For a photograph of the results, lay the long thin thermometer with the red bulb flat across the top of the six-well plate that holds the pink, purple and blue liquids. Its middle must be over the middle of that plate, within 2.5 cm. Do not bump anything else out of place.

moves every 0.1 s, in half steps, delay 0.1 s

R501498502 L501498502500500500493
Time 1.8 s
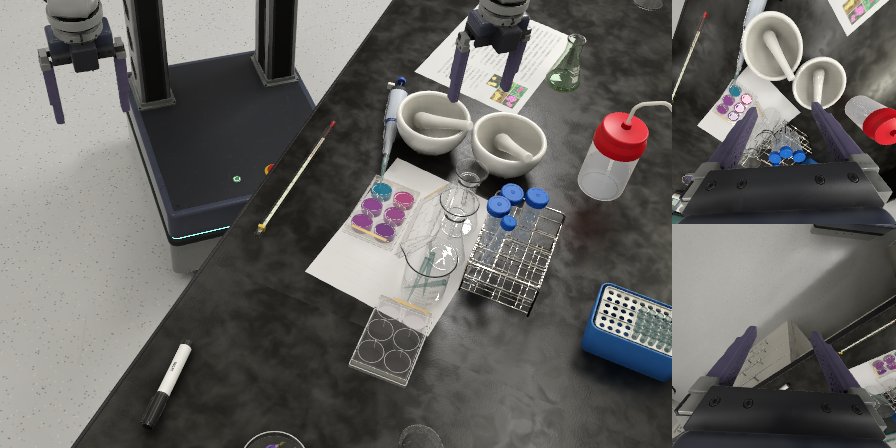C549 R423713477500600500593500536080e423650502 L566713501500600500593500536080e557650525

L482498500500506500500
R501498502 L452498496500516500482
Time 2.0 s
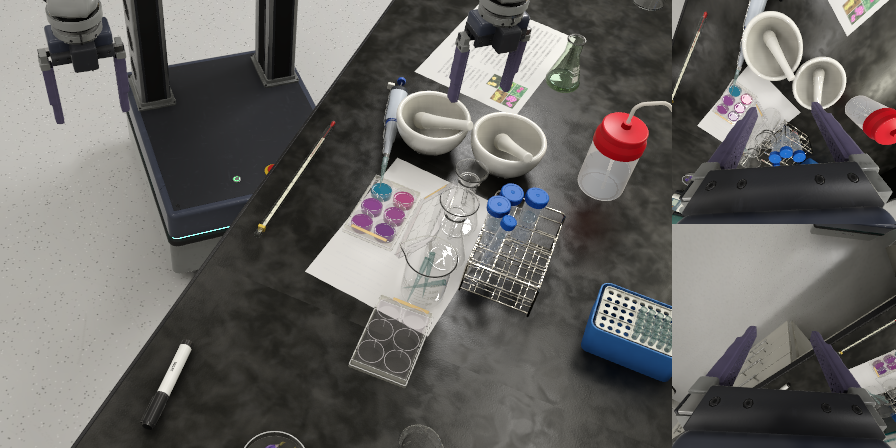C549 R424713477500600500593500536080e423650502 L565713501500600500594500535074e556650525

L417498493500528500500
L392498491500536500486
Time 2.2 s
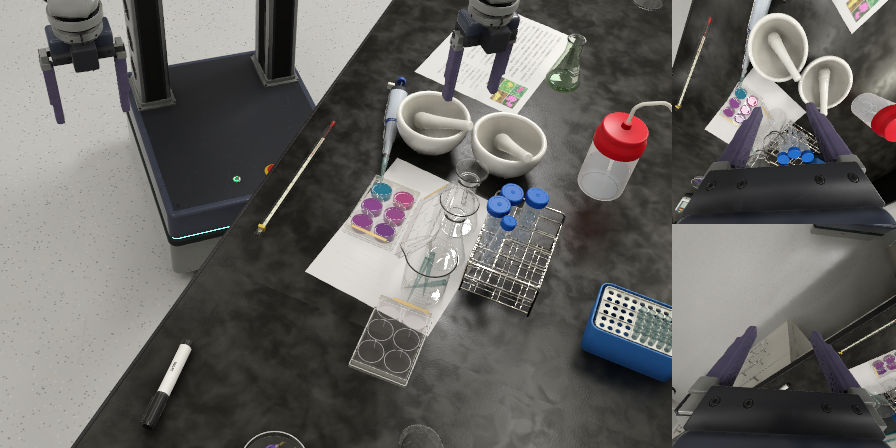C549 R424713477500600500593500536080e423650502 L558713500500600500596500527062e550650524

L380498488500540500500
L377498487500540500486
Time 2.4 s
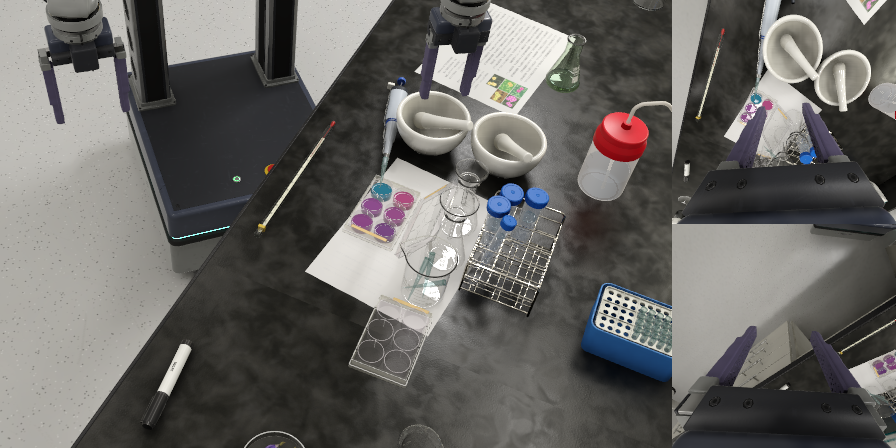C549 R424713477500600500593500536080e423650502 L546713499500600500599500514051e540650523

L377498487500542500500
L378498489498542501490
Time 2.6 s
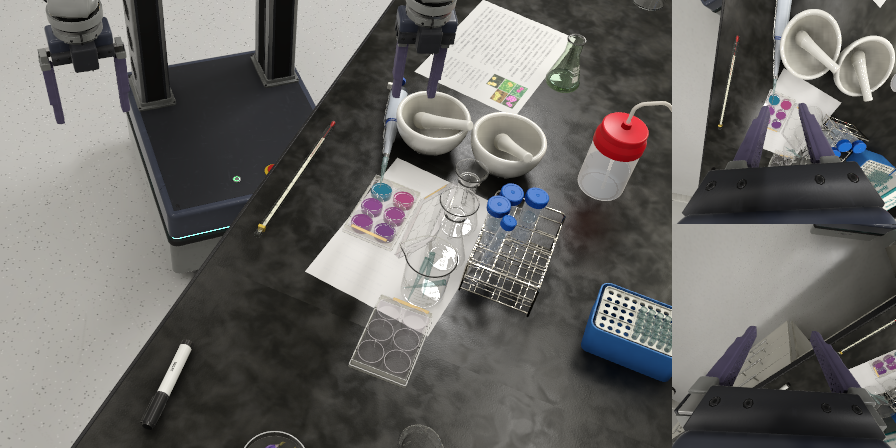C549 R424713477500600500593500536080e423650502 L534713498500600500600500500039e529650522

L378498489498540501500
L380498488501540502500
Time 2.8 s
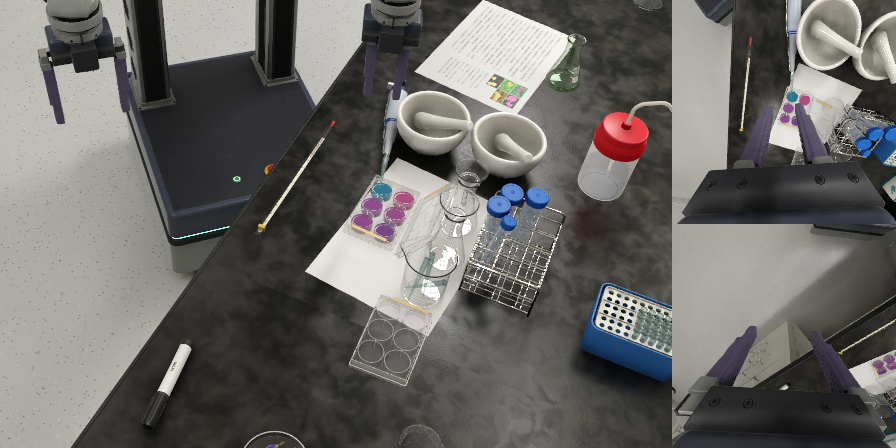C549 R424713477500600500593500536080e423650502 L519713496500600500598500483032e519650522

L387498489501538502500
L398498490500534500500
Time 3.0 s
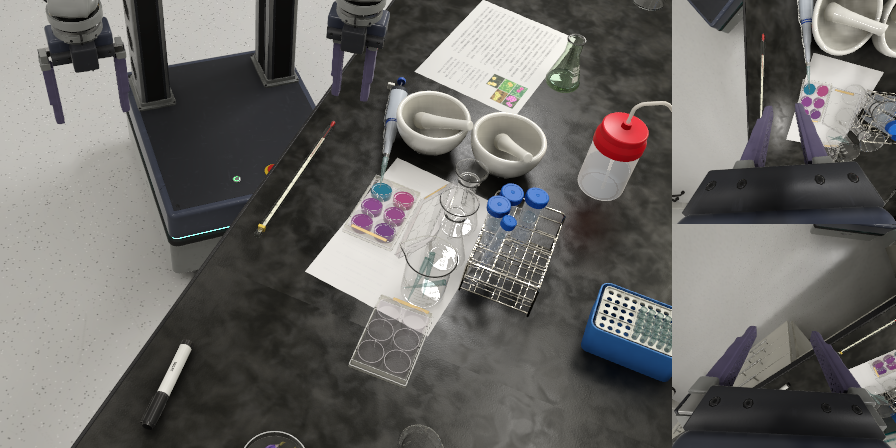C549 R423713477500600500593500536080e423650502 L511713495500600500596500473032e509650520

L420498494498526501500
L445498497500518500500
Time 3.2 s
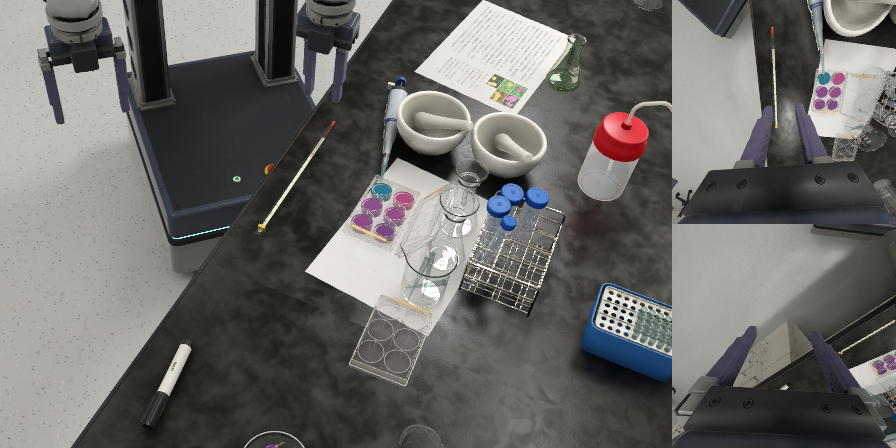C549 R423713477500600500593500536080e423650502 L502713494500600500593500463032e501650519

L472498498501510502500
hold
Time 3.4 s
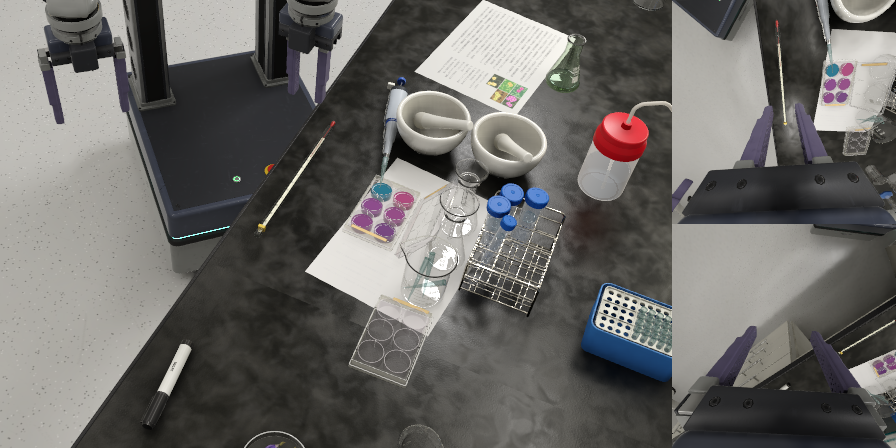C549 R423713477500600500593500536080e423650502 L498713494500600500591500459032e498650519

L498498501
hold
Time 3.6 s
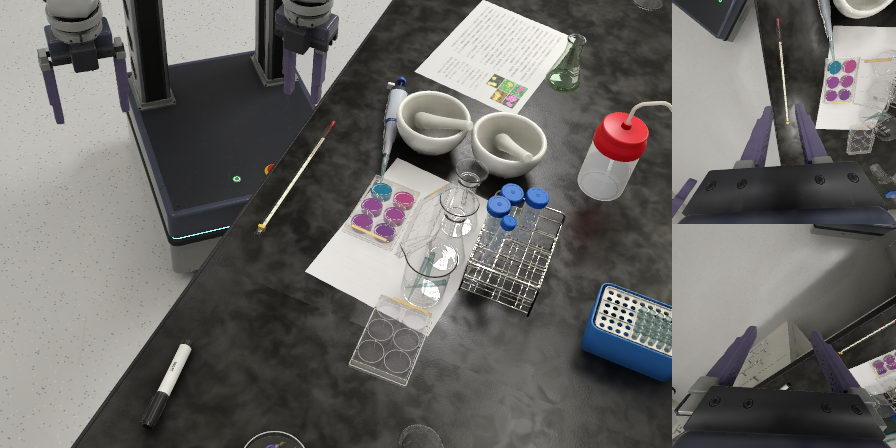C549 R423713477500600500593500536080e423650502 L498713494500600500591500459032e498650519

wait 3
R501500502 L501502502
R501510502e500514500 L501512502e499514503
R501526502e500528500 L501526502e499528503
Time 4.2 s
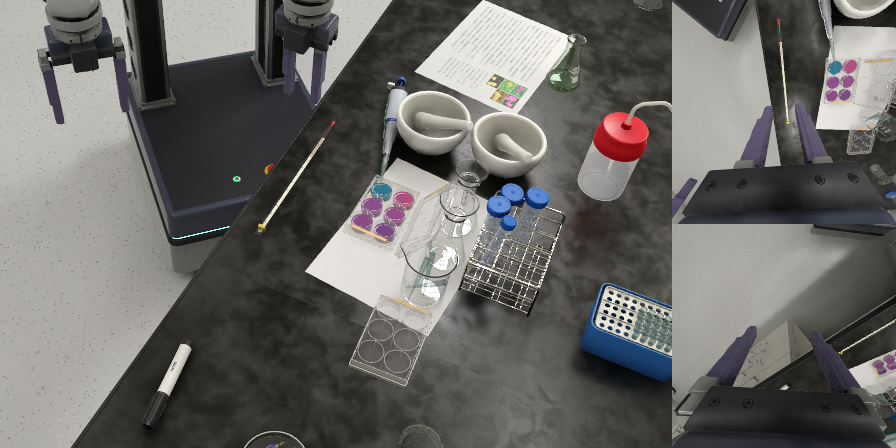C549 R423713477500600500593500536080e423651502 L498713494500600500591500459032e498651519

R501540502e500540500 L501540502e499540503
R501552502e500548500 L501552502e499548503
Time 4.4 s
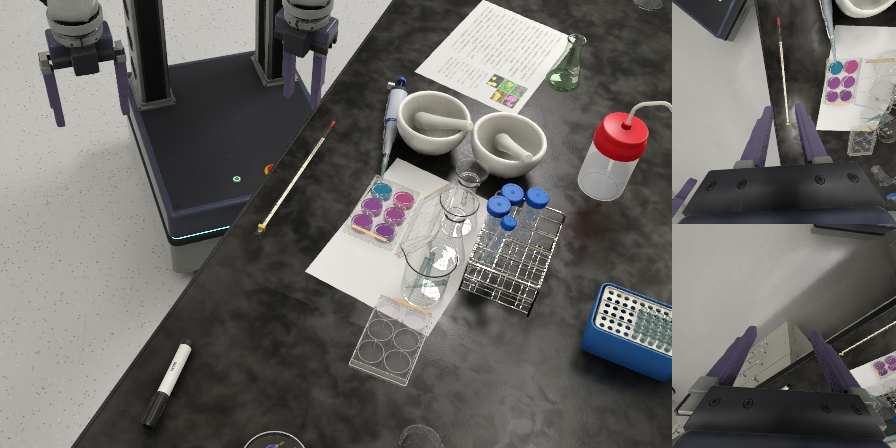C549 R423716477500600500593500536080e423655502 L498716494500600500591500459032e498655519

R500562500e500550500 L501562502e499550503
R501560502e500550500 L501560502e499550503
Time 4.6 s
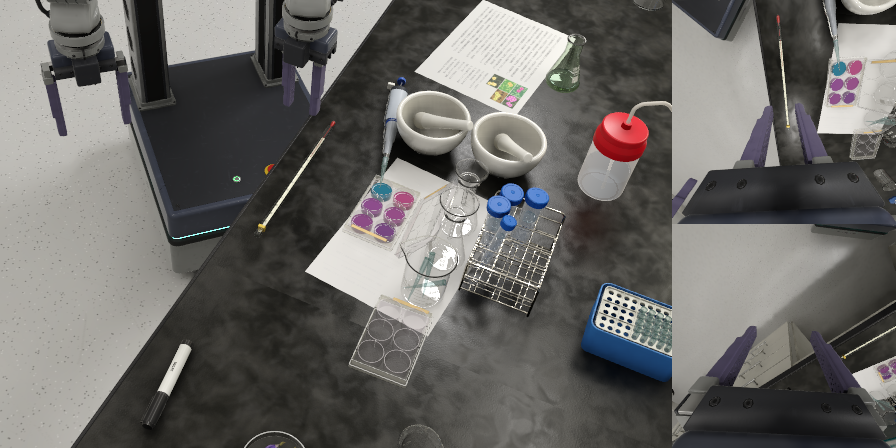C549 R423722477500600500593500536080e423660502 L498721494500600500591500459032e498660519

R501560502e500550500 L501560502e500550500
R501562502e500550500 L501562502e500550500
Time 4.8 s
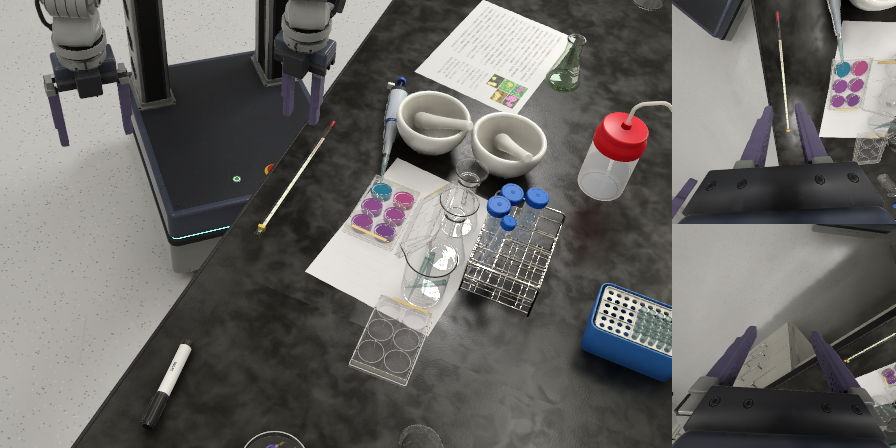C549 R423727477500600500593500536080e423665502 L498726494500600500591500459032e498665519

R501560502e500550500 L501560502e500550500
R501560502e500550500 L501560502e500550500
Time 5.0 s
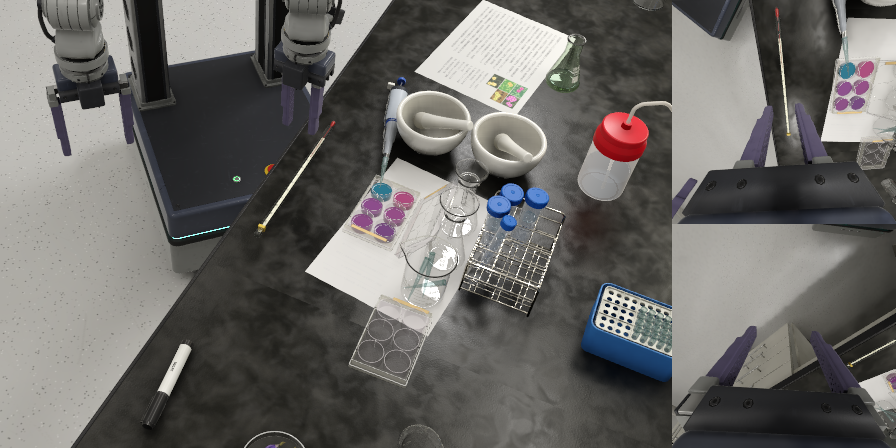C549 R423733477500600500593500536080e423670502 L498733494500600500591500459032e498670519

R501560502e500550500 L501562502e498550501
R500560500e500548500 L501560502e498548501
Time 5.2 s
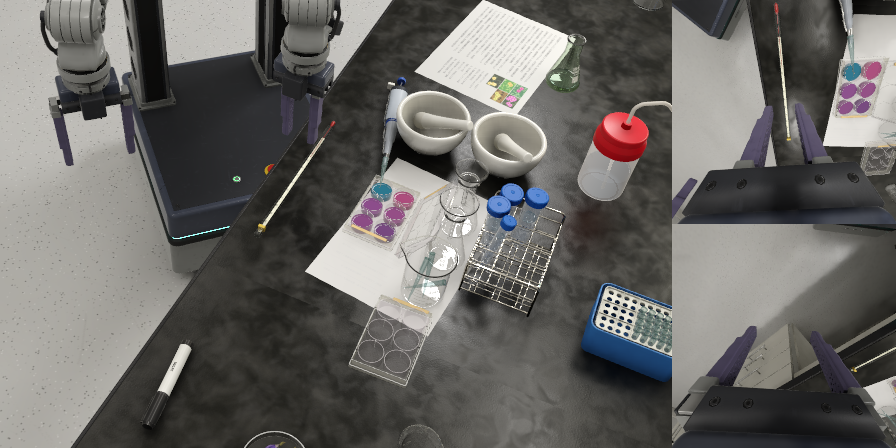C549 R423737477500600500593500536080e423675502 L498737494500600500591500459032e498675519

R500560500e500548500 L500560500e498548501
R501556502e500548500 L500556500e500548500
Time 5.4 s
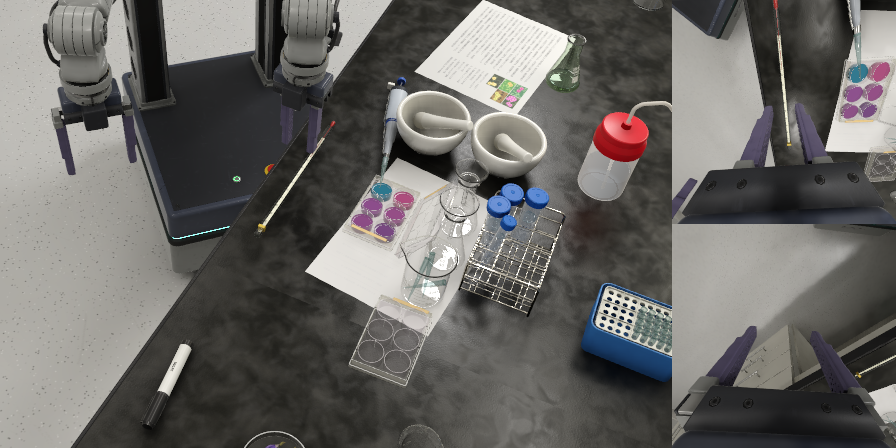C549 R423742477500600500593500536080e423680502 L498742494500600500591500459032e498680519

R501546502e501548502 L501548502e498548501
R501532502e501536502 L501532502e499536503
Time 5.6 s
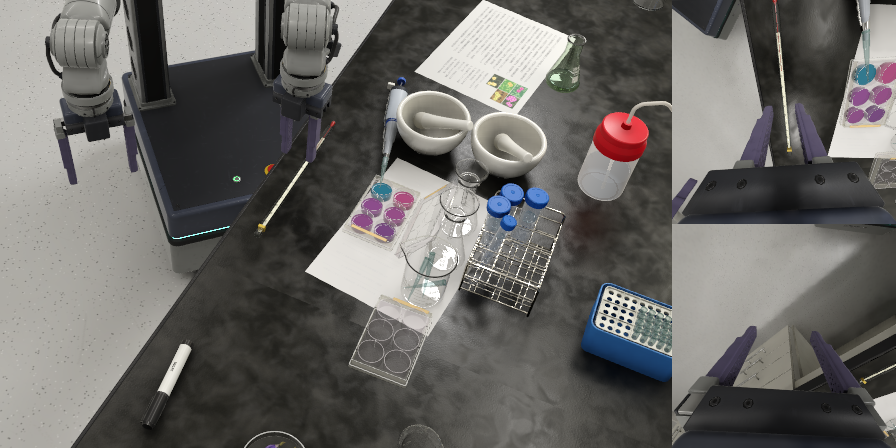C549 R423747477500600500593500536080e423685502 L498746494500600500591500459032e498685519

hold
hold
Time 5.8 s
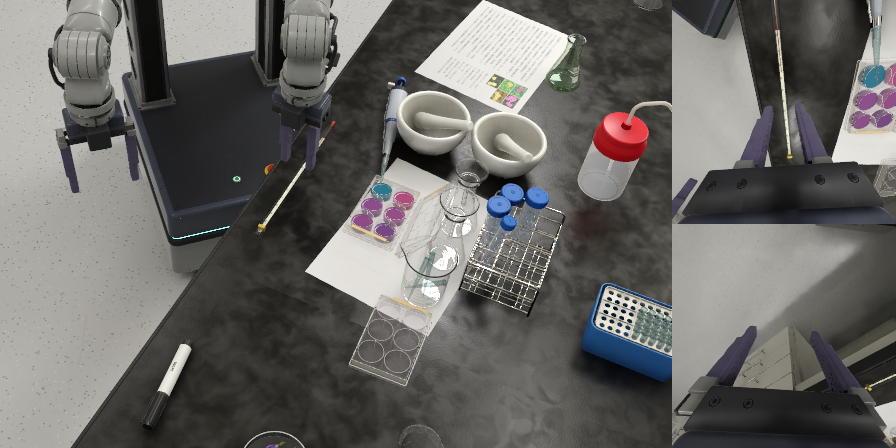C549 R423750477500600500593500536080e423687502 L498750494500600500591500459032e498687519

L501496502
hold
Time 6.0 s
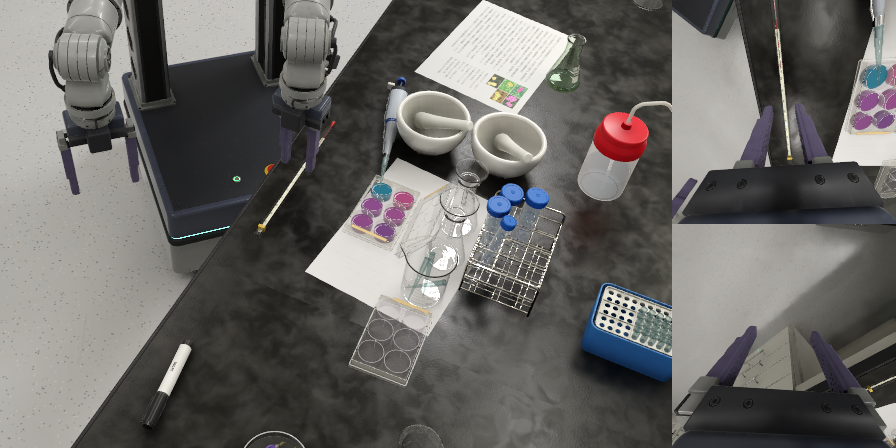C549 R423750477500600500593500536080e423687502 L498750494500600500591500459032e498687519

hold
R501500502 L501500502
R501510502e500514500 L501512502e499514503
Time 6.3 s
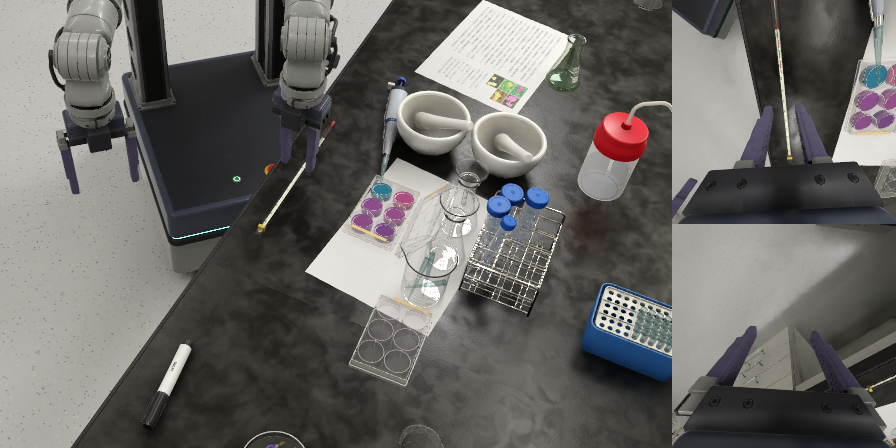C549 R423750477500600500593500536080e423687502 L498750494500600500591500459032e498687519

R501526502e500528500 L501526502e499528503
R501536502e500540500 L501538502e499540503
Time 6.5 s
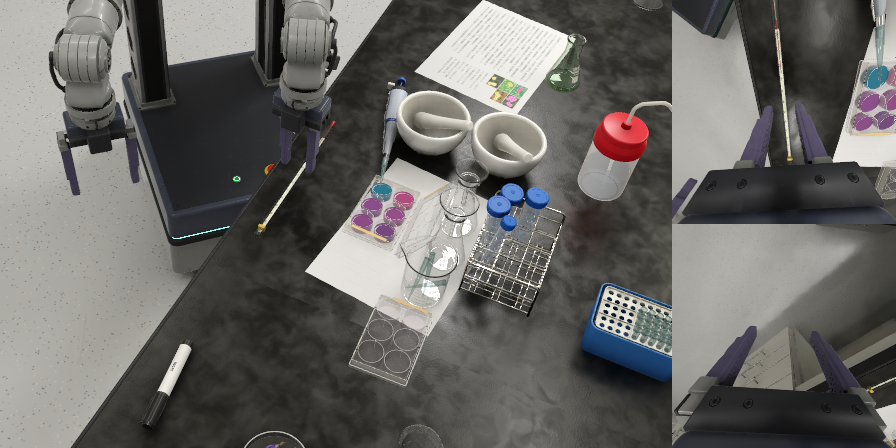C549 R423752477500600500593500536080e423689502 L498752494500600500591500459032e498689519

R501534502e500536500 L501534502e499536503
R501520502e500522500 L501520502e498522501
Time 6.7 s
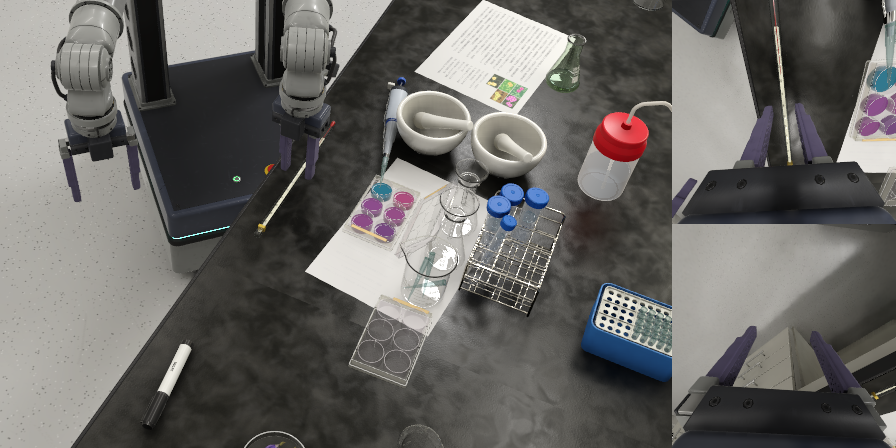C549 R423756477500600500593500536080e423693502 L498756494500600500591500459032e498693519

hold
hold
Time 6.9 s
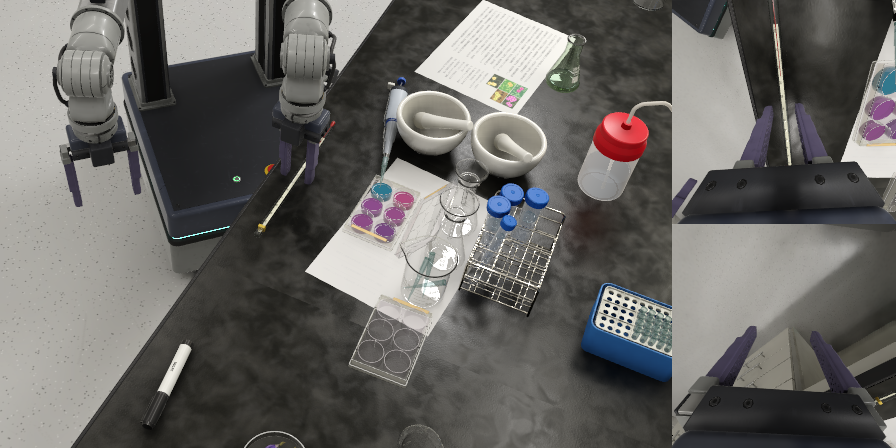C549 R423757477500600500593500536080e423694502 L498757494500600500591500459032e498694519

hold
hold
L500498500500500500476
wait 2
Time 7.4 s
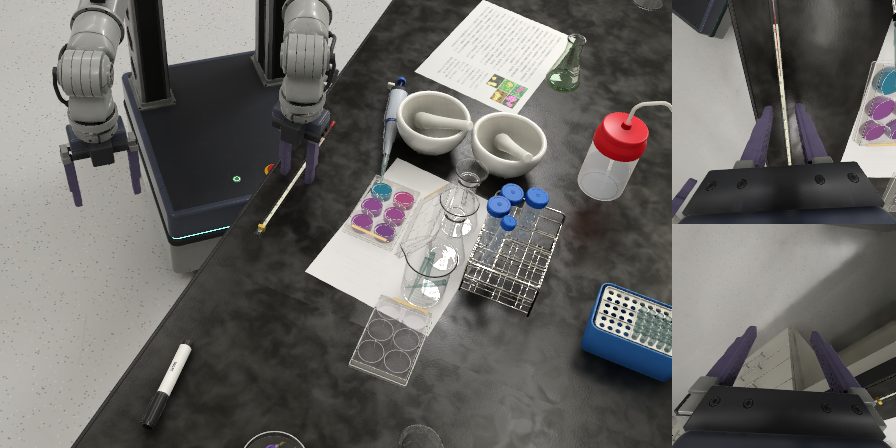C549 R423757477500600500593500536080e423694502 L498757494500600500591500459032e498694519

hold
hold
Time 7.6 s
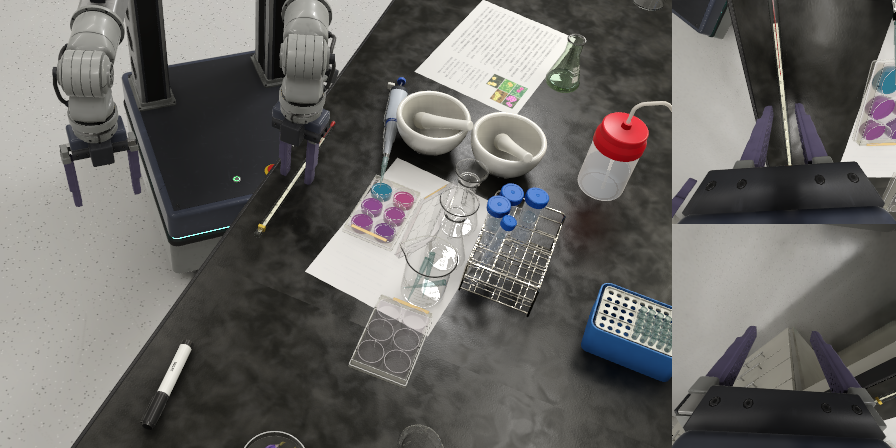C549 R423757477500600500593500536080e423694502 L498757494500600500591500459029e498694519

hold
hold
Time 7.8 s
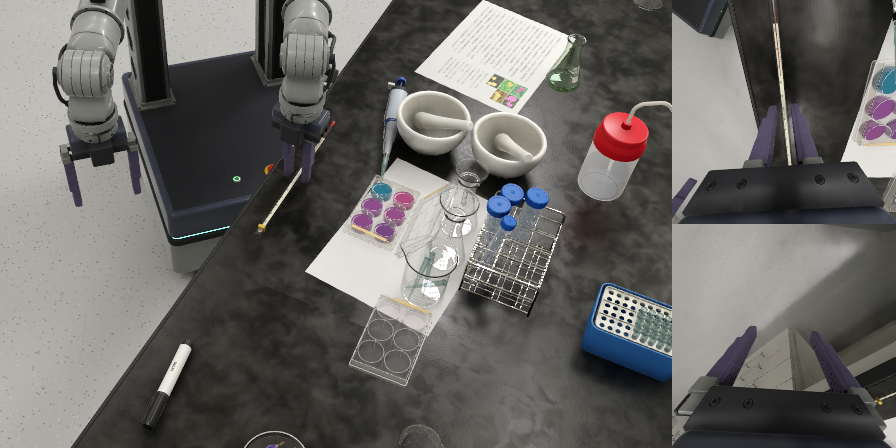C549 R423757477500600500593500536080e423694502 L498757494500600500591500459011e498694519

hold
hold
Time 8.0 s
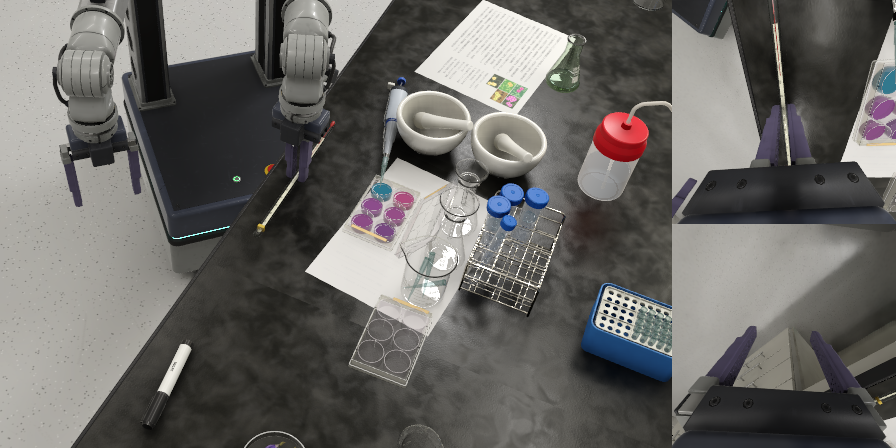C549 R423757477500600500593500536080e423694502 L498757494500600500591500459010e498694519

L501498502498500501497
hold
L501498502500500500505
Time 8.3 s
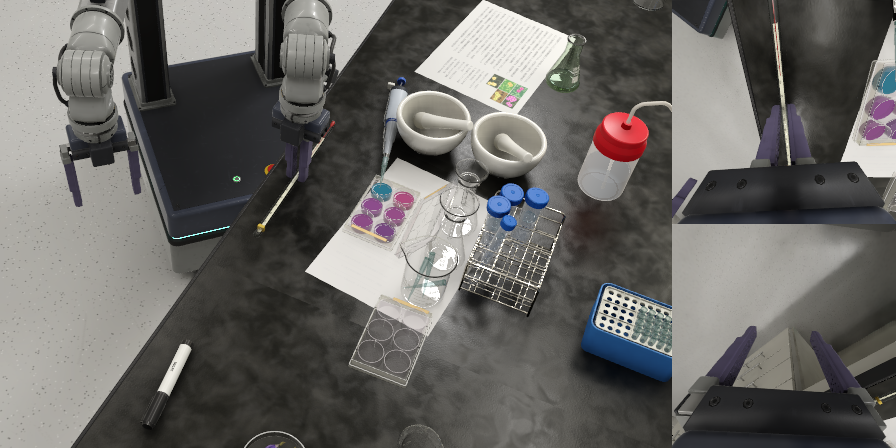C549 R423757477500600500593500536080e423694502 L498757494500600500591500459010e498694519

hold
hold
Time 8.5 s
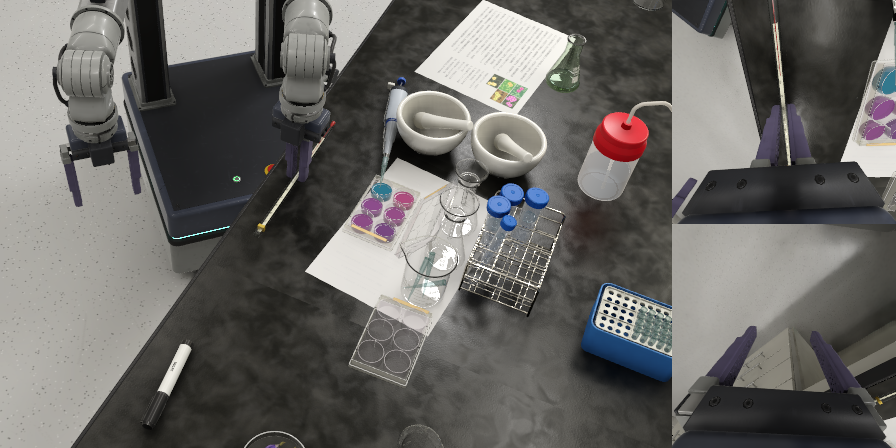C549 R423757477500600500593500536080e423694502 L498757494500600500591500459010e498694519

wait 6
L502498504
hold
hold
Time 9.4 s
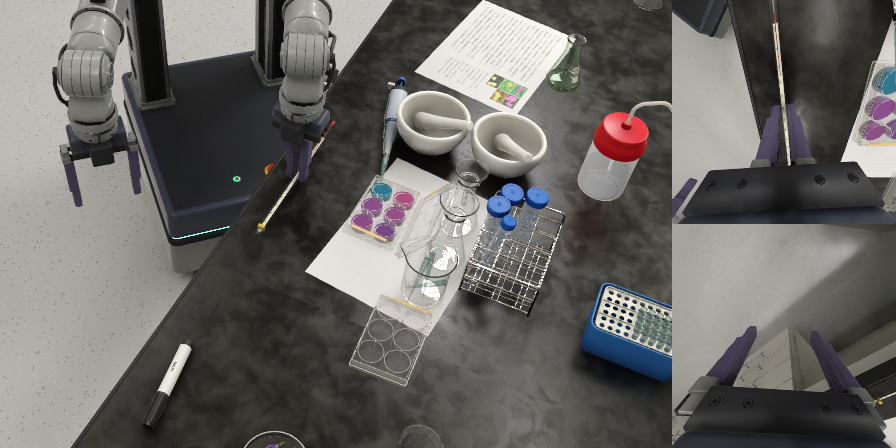C549 R423757477500600500593500536080e423694502 L498757494500600500591500459010e498694519

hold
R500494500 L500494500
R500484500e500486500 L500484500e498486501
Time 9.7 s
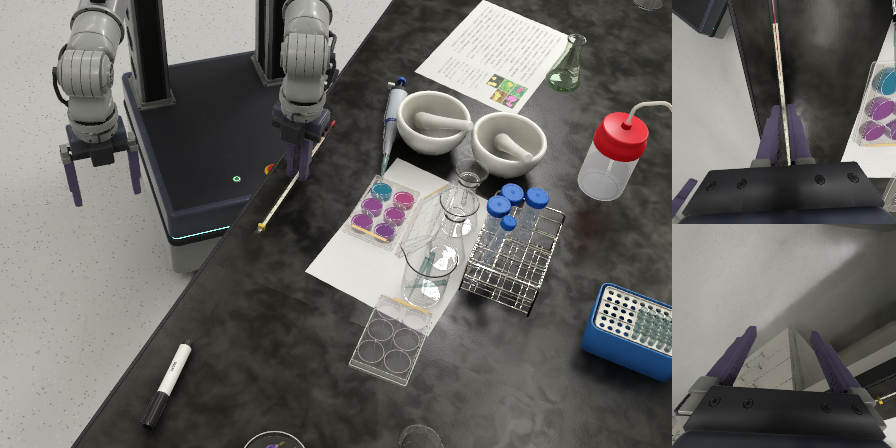C549 R423757477500600500593500536080e423694502 L498757494500600500591500459010e498694519

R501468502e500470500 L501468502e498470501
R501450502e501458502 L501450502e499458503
